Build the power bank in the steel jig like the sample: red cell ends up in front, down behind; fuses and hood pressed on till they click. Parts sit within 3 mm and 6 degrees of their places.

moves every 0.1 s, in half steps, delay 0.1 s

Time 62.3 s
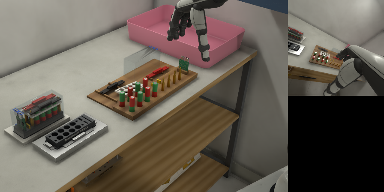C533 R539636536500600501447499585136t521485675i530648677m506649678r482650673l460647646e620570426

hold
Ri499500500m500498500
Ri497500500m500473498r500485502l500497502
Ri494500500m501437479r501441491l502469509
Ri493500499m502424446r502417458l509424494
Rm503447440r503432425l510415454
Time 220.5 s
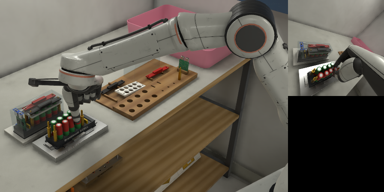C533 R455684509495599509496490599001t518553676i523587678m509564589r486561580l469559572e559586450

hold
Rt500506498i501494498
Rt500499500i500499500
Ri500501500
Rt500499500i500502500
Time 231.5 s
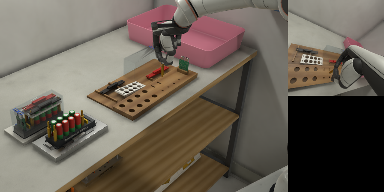C533 R520674576501600501459499591000t524555655i526576658m509564592r486560582l469559574e592575467

R419484428499466502500
R417486427498464504500
R419488426497464503500
R418490425497464503500
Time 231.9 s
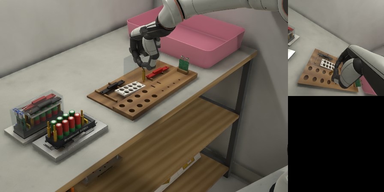C533 R502671560501600501437500577000t524555655i526576658m509564592r486560582l469559574e590574463

R417492427499466502500
R417492427499466502500
R419496426497466503500
R418498425497464503500
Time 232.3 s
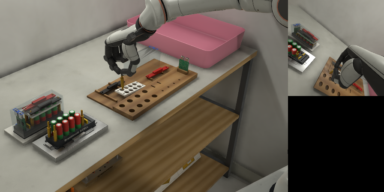C533 R484670545501600501419500559000t524555655i526576658m509564592r486560582l469559574e586575462

R418502425497464503500
R419504428498466504500
R420510429498466504500
R422516429497468501500
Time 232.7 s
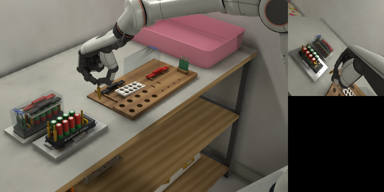C533 R465671529500600501406500535000t524555655i526576658m509564592r486560582l469559574e578578463

R434522442497472501500
R449528453498478504500
R470530473498486504500
R490524489
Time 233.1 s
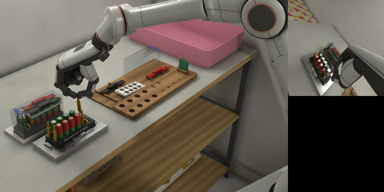C533 R454677519501600501402501519000t524555655i526576658m509564592r486560582l469559574e570582465

R500512500
R503504499
hold
hold
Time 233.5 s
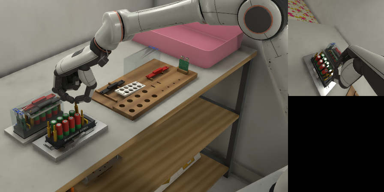C533 R453679518500600500402500519000t524555655i526576658m509564592r486560582l469559574e570583465

R502498501499500502500
R501502498500500504500
R502506495502500510500
R502508495502500510500
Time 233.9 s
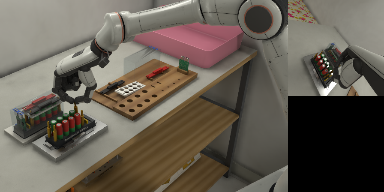C533 R453680518497600500402497519000t524555655i526576658m509564592r486560582l469559574e571582465

R503508497502500505500
R503506499
R503506499
R503506499
